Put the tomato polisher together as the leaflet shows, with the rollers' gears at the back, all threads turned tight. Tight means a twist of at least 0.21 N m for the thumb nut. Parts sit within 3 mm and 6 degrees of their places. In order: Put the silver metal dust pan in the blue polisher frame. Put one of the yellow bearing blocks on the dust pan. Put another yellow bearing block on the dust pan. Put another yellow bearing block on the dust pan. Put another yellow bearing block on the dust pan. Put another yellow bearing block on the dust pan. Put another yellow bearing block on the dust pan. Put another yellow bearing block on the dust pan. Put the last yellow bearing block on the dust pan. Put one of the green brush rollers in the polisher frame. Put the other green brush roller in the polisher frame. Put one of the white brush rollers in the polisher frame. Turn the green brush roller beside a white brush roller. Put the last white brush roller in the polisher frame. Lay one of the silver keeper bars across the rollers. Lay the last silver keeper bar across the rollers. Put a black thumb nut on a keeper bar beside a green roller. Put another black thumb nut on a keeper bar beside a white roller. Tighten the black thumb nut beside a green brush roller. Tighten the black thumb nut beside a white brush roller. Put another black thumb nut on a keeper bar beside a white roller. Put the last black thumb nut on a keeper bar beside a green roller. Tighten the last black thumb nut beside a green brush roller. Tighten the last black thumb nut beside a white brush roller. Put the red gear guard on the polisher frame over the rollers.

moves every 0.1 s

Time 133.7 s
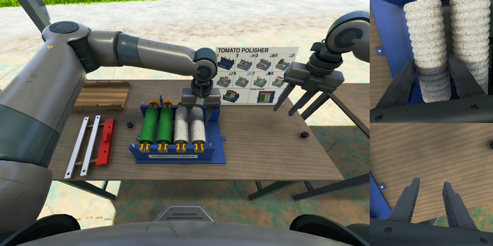C553 R589598341500600500589500454043e651541284 L508617340500600500400500499060e424540341 E500552

L497460499e498473496
L493442499500500500500
L478433497498499499500
L461436495495498499500
L439454493492497499500
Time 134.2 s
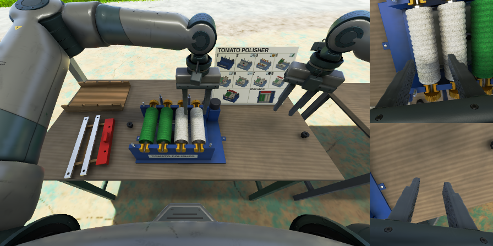C553 R589598341500600500589500454043e651541284 L503597340501600498400501498060e417527338 E500552

L424475492490497499500e428499481
L415493491489497498500e419511476
L412505491489496499500e419519472
L413514490489496499500e420524467
L414520490489496499500e427527464
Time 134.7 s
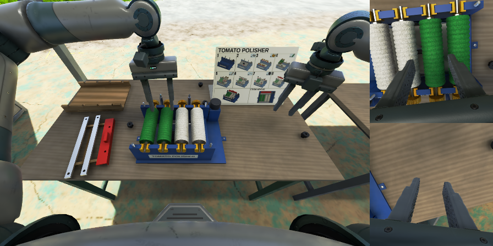C553 R590598341500600500589500454043e652541284 L471593337504599484400503493060e386530328 E500552

L415526490489496499500e431528460
L416529490489496500500
L416532491490497500500
L417533491490497500500
L418533491490497500500e454525455
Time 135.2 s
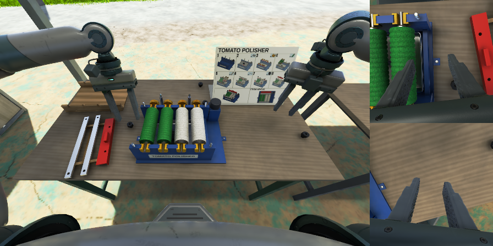C553 R590598341500600500589500454043e652541283 L438604334507595470401503487060e360542310 E500552

L418533491490496500500e460522456
L418533491490497500500e466519459
L418532492490497500500e471518462
L421531492490497500500e477515467
L426529492491497501500e483514473
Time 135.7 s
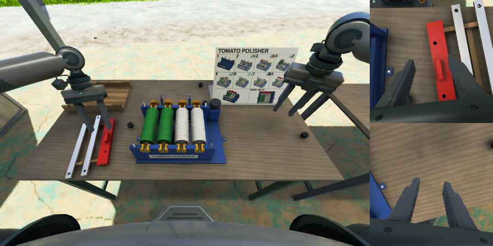C553 R590598341500600500589500454043e652541284 L405618330510590457402502482060e346551293 E500552

L441523493493498501500e489509482
L457516495495498501500
L476509497
L489504498
hold
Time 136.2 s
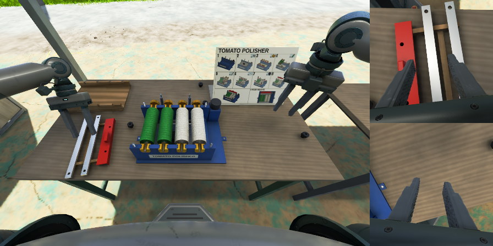C553 R590598341500600500589500454043e652541284 L388625329511586451402501479060e342553287 E500552

hold
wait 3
L501499500
L502499500
hold
hold
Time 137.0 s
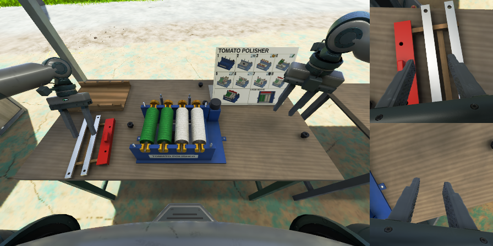C553 R590598341500600500589500454043e652541284 L388625329510587451402500480060e342553287 E500552

hold
hold
L500506499500500500480
L500514499
L500523499
L500528499
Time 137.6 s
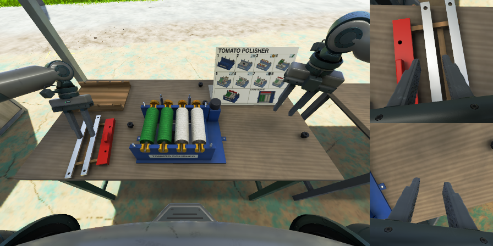C553 R590598341500600500589500454043e652541284 L388629329510586451402500480040e343554287 E500552

L500528499
L500524499
L500516499
hold
hold
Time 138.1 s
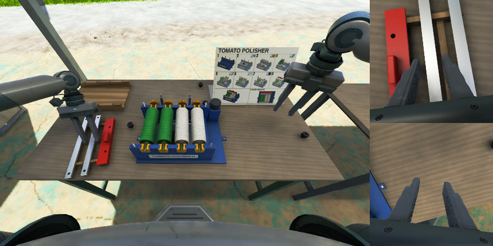C553 R590598341500600500589500454043e652541284 L388638329510586451402500480040e343558288 E500552

hold
hold
L500499499500500500460
hold
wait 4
L500498499
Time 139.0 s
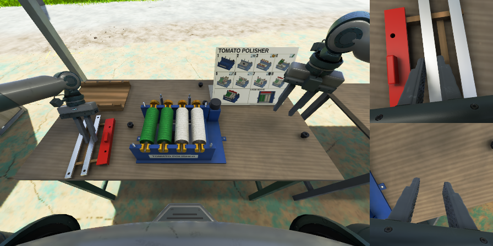C553 R590598341500600500589500454043e652541284 L388638329510586451402500480021e343558288 E500552

L501491499500501500500
L503482498501502500500
L514468496503507499500
L528457493505514498500e503482507
L546456490508523497500
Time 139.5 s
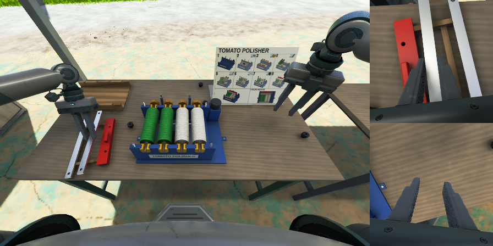C553 R590598341500600500589500454043e652541284 L394628328507588454401502489021e343555288 E500552

L559459487509531497500
L568464485509536497500
L572466485509538498500e532484545
L573467484507539499500e542480553
L573467484506539500500
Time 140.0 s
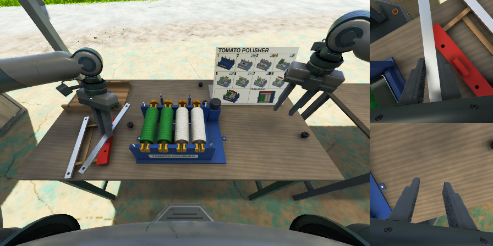C553 R590597341500600500589500454043e652541284 L421613323488594467408502539021e352547302 E500552

L573468484504540501500e564473562
L574468484503540502500e575460561
L575471484502540503500e590454559
L575474483500541505500e601449553
L576479483498541507500e612458547
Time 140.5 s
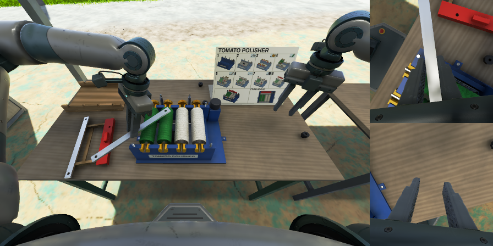C553 R590598341500600500589500454043e652541284 L451602317468593483444497583021e383532326 E500552

L577483483497541508500e618467538
L576489483495540509500e623468525
L572495484494538510500e618477515
L556508487495529508500e595494508
L538518490496520506500
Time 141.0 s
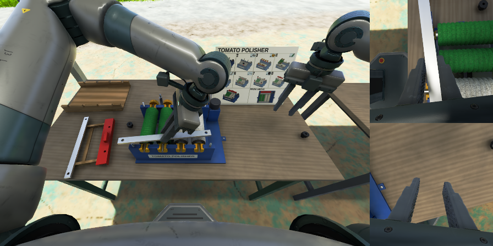C553 R589598341500600500589500454043e651541284 L479600312451587497492499600021e430520338 E500552

L519521494
L507517497499505501500
hold
hold
hold
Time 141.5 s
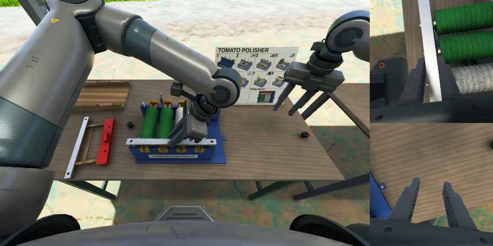C553 R589598341500600500589500454043e651541284 L482605311449586499499500600021e440525339 E500552

hold
hold
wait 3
L498499499
L497499499
hold
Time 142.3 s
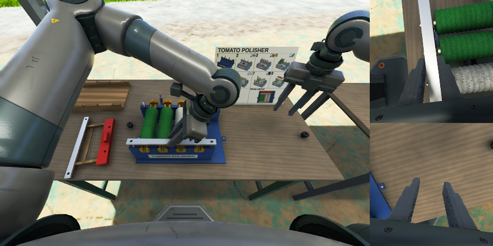C553 R589598341500600500589500454043e651541284 L482605311449586499499500600021e439525339 E500552

hold
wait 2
L500500498
L500501497501500499500
L500503497
L499506498
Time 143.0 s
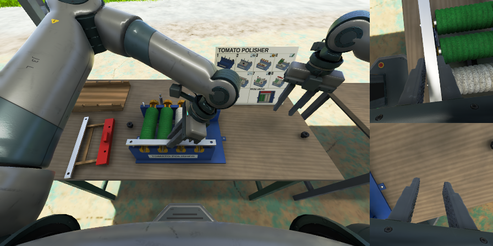C553 R589598341500600500589500454043e651541284 L482606311450587500499500600021e439525339 E500552

L499510499
L499513499
L499514499
L500514499
hold
